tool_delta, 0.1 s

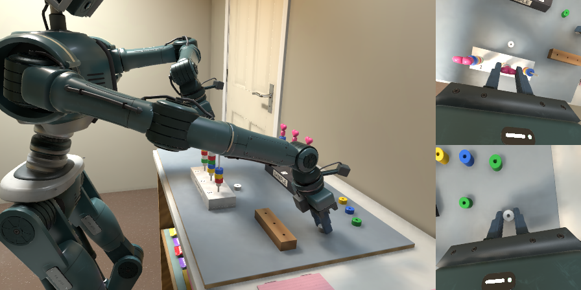R 274 429 693, 40 91 13, 30 0 -95, 23. L -11 273 901, 38 92 11, 30 -1 -95, 30. Base. Camera 460, 1 31 95, 100 -2 0

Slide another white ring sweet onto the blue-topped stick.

R501500501500500500496 L495497513501498500490 B500500500
